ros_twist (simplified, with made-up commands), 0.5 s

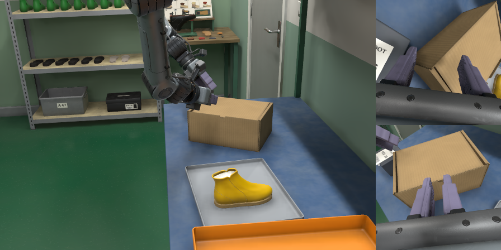R 344 -254 206, 66 61 -44, 68 -74 0, 18. L 421 31 144, 52 -42 -74, 6 -85 52, 68. Base. Camera 0 -1460 653, 20 90 -39, 97 -23 -4

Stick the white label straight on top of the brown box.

right_twist: {linear: {x: 0.000, y: 0.000, z: 0.000}, angular: {x: 0.00, y: 0.00, z: 0.00}}
right_gripper: {position: 0.018}
left_twist: {linear: {x: -0.137, y: 0.128, z: -0.004}, angular: {x: -0.44, y: -0.02, z: 0.77}}
left_gripper: {position: 0.068}
cmd_vel: {linear: {x: 0.000, y: 0.000}, angular: {z: 0.000}}
